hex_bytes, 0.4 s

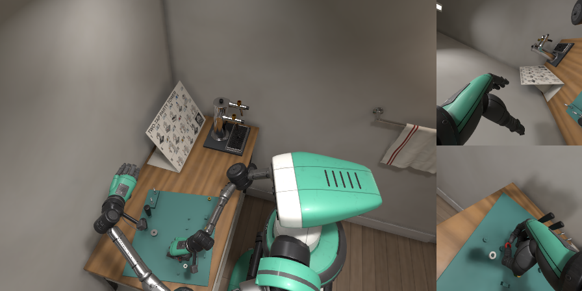R -142 1268 445, 0 100 0, -99 0 15, 4, tips 18 32 107, 18 58 108, 6 44 68, -10 41 61, -21 40 55. L -310 922 592, -25 76 60, -39 49 -78, 96, tips 15 12 123, 21 -106 124, 4 -106 125, -13 -107 122, -28 -104 102. Base. Camera 2084, 1 76 65, 100 -2 0

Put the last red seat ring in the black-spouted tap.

7717FC7CA800800800FF5800800800800800800800800800800800800800800800800800800800800800000800800800800800800800800800800800800800800800800800800
